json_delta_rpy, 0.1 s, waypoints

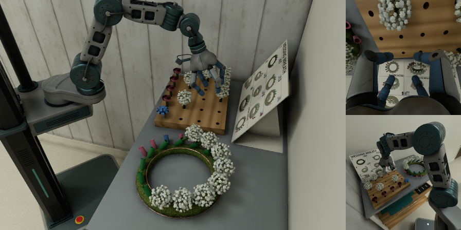R 581 -389 155, 22 -30 -93, 97 -3 24, 74, tips 0 -47 158, 47 0 157, 0 47 157, -47 0 157. Base. Camera -19 -1117 796, 38 66 -65, 86 -51 -2

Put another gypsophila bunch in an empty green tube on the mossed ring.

{"arm": {"position": {"x": 54.2, "y": 33.6, "z": -14.5}, "rotation": {"roll": -4.3, "pitch": -6.2, "yaw": 8.7}, "grip": 0.47, "index": {"index_x": -0.2, "index_y": 0.0, "index_z": 0.0}, "middle": {"middle_x": 0.0, "middle_y": -0.3, "middle_z": -0.1}, "ring": {"ring_x": -0.4, "ring_y": 0.0, "ring_z": -0.2}}}
